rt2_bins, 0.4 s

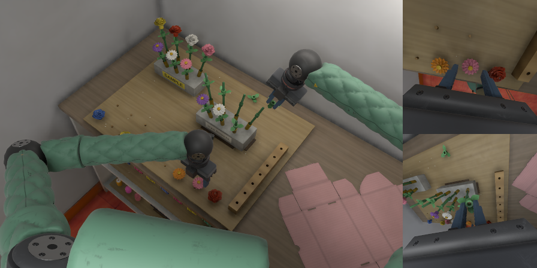R 824 -41 1046, 5 29 -96, -36 -89 -29, 17. L 578 134 866, 0 0 -100, -36 -93 0, 54. Base. Camera 6 -60 2017, 54 17 -83, 31 -95 0

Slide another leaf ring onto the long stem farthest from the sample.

0 122 139 125 126 128 130 218 128 128 125 128 128 128 131 128 128 128
